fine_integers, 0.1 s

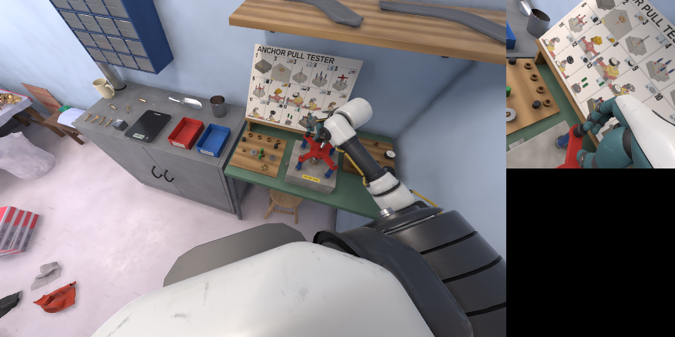R 450 -401 1003, 4 0 -100, 99 -10 4, 28, tips 15 24 125, 23 66 124, 6 69 125, -10 40 66, -21 39 60. Base. Camera 52 -23 1538, 50 -16 -85, -30 -95 0
45050,-40053,100308,23096,20844,475,2830,1467,2447,12459,2302,6627,12367,641,6927,12495,-961,4016,6606,-2148,3870,5958,0,0,0

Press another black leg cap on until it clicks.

44500,-40142,98617,23335,21001,58,3031,1482,2380,12470,2403,6982,12621,639,7007,12500,-969,4090,6545,-2116,3882,5900,-5,8,1
